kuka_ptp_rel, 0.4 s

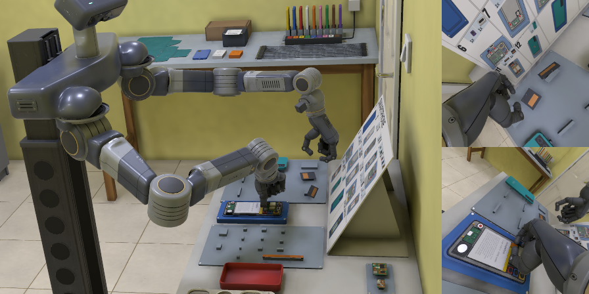R joints 30 73 -89 81 99 -59 -44, 484 -9 14, -1 2 -100, 5 100 2, 0, tips 17 35 106, 19 56 108, 6 43 70, -10 41 62, -22 40 56. L joints 28 79 -73 56 71 -83 11, 613 196 58, -38 6 -92, -89 24 39, 11, tips 18 -28 107, 18 -65 108, 6 -44 74, -10 -40 66, -21 -39 60. Torso joints 495. Base. Camera 700 -1602 895, -19 90 -40, 98 17 -8

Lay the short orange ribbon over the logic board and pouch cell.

R: PTP_REL {A1 -0.03, A2 -0.05, A3 -0.08, A4 -0.02, A5 -0.21, A6 0.24, A7 0.52}
R: GRIP(3.5)
R: SET_thumb({thumb_x -0.1, thumb_y -4.0, thumb_z 0.7})
R: SET_index({index_x -0.2, index_y 4.0, index_z 0.7})
L: GRIP(11.6)
